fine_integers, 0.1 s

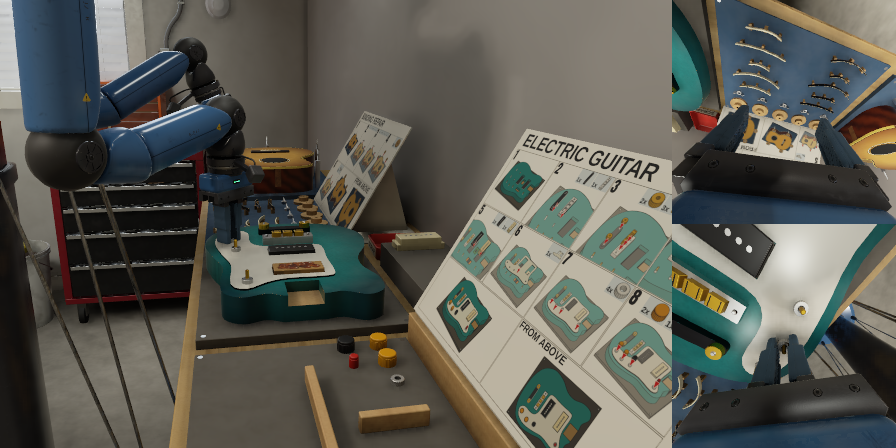R 294 -24 940, 0 0 -100, -80 -61 0, 16. L 353 286 1065, 37 0 -93, 0 100 0, 94. Base. Camera 151 -1036 1260, 32 90 -28, 94 -33 1
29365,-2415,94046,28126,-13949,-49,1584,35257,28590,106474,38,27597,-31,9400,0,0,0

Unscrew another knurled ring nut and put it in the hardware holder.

29275,-2359,94008,30743,-6327,-41,795,35217,28625,106477,37,27592,-37,9400,1,23,2
